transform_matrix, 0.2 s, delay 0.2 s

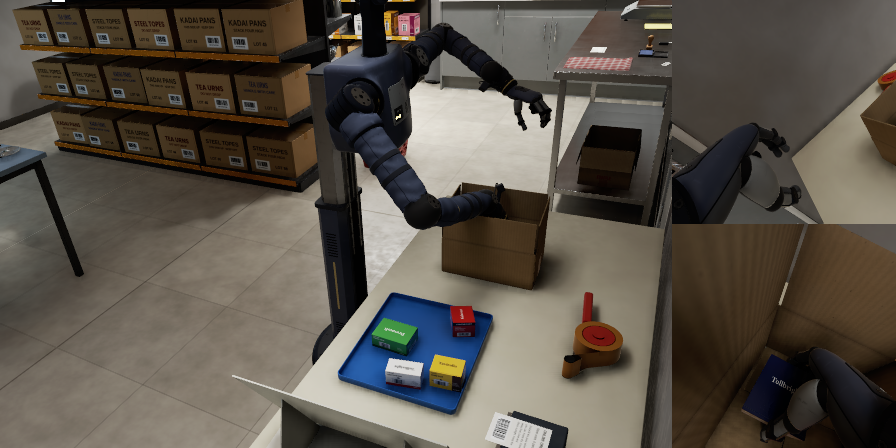R 473 24 797, -12 27 -96, 99 -3 -13, 83, tips 15 -5 125, 21 93 126, 4 94 125, -13 94 122, -28 103 103. L 459 303 1111, 33 -9 -94, -91 23 -34, 50, tips 15 -14 125, 24 -79 125, 6 -79 125, -10 -40 66, -21 -39 60. Base. Camera 723 -1507 1786, -43 76 -49, 89 45 -9
right matrix: 0.062 0.991 -0.122 0.473 0.963 -0.027 0.269 0.024 0.263 -0.134 -0.955 0.797; gripper: 0.083; thumb: 0.015 -0.005 0.125; index: 0.021 0.093 0.126; middle: 0.004 0.094 0.125; ring: -0.013 0.094 0.122; little: -0.028 0.103 0.103
left matrix: -0.252 -0.911 0.326 0.459 -0.968 0.235 -0.091 0.303 0.006 -0.339 -0.941 1.111; gripper: 0.050; thumb: 0.015 -0.014 0.125; index: 0.024 -0.079 0.125; middle: 0.006 -0.079 0.125; ring: -0.010 -0.040 0.066; little: -0.021 -0.039 0.060
base: 0.000 0.000 0.000

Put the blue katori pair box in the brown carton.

right matrix: 0.064 0.990 -0.128 0.472 0.964 -0.028 0.264 0.022 0.258 -0.141 -0.956 0.794; gripper: 0.069; thumb: 0.014 0.019 0.127; index: 0.020 0.078 0.127; middle: 0.004 0.087 0.125; ring: -0.012 0.088 0.122; little: -0.028 0.104 0.103
left matrix: -0.252 -0.912 0.325 0.460 -0.968 0.235 -0.090 0.302 0.005 -0.337 -0.941 1.112
